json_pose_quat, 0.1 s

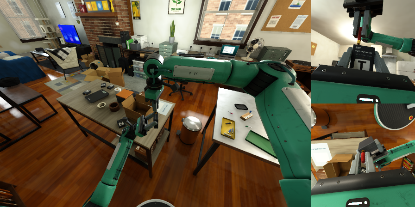R 518 -1 361, -1 -3 -100, -93 36 0, 13. L 502 5 301, -1 -74 68, -100 1 -1, 54. Base. Head 0 40. Camera 140 0 708, 76 0 -65, 0 -100 0
{"right": {"position": [0.518, -0.001, 0.361], "rotation": [0.011, 0.565, -0.825, 0.009], "gripper": 0.013}, "left": {"position": [0.502, 0.005, 0.301], "rotation": [0.650, 0.282, -0.288, 0.645], "gripper": 0.054}, "base": [0.000, 0.000, 0.000], "head": [-0.001, 0.698]}

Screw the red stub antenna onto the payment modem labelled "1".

{"right": {"position": [0.518, -0.001, 0.362], "rotation": [0.012, 0.562, -0.827, 0.007], "gripper": 0.010}, "left": {"position": [0.503, 0.005, 0.301], "gripper": 0.045}, "head": [0.001, 0.698]}
